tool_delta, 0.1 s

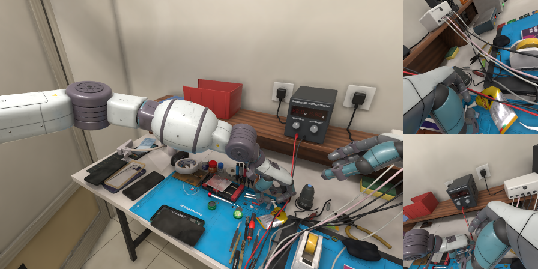R 288 287 386, -65 62 44, 62 10 77, 64, tips 22 14 153, 29 96 155, 6 100 154. L 219 529 519, -2 100 1, -99 -1 -12, 7, tips 24 -39 133, 26 -78 135, 9 -54 92. Camera 560, -1 47 88, 100 2 0

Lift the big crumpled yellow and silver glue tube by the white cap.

R500500500500500500485t500510500i500496500m500492500 L501493508500500500501t500500500m500500500
